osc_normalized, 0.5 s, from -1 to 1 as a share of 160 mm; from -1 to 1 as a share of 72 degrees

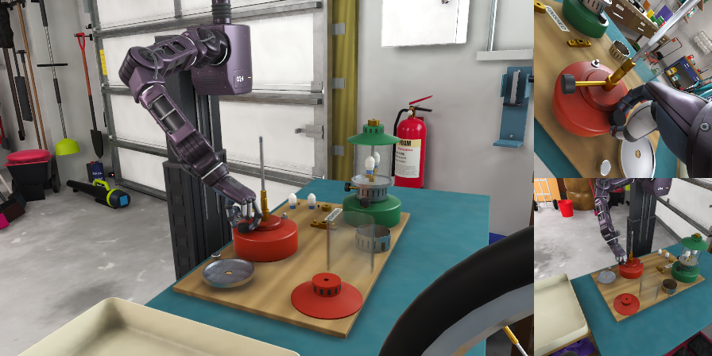R 388 -496 914, -1 0 -100, 97 25 -1, 30, tips 12 18 105, 20 61 105, 6 61 105, -9 34 55, -18 33 50. Base. Camera 862 -1260 1281, -45 85 -28, 89 46 -4

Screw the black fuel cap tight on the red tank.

[0.002, -0.002, 0.001, 0.001, 0.000, -0.041, 0.53, 0.001, 0.041, 0.000, 0.000, -0.025, 0.000, 0.000, -0.038, 0.000, 0.000, 0.000, 0.000, 0.000, 0.000, 0.000, 0.000, 0.000, 0.000]
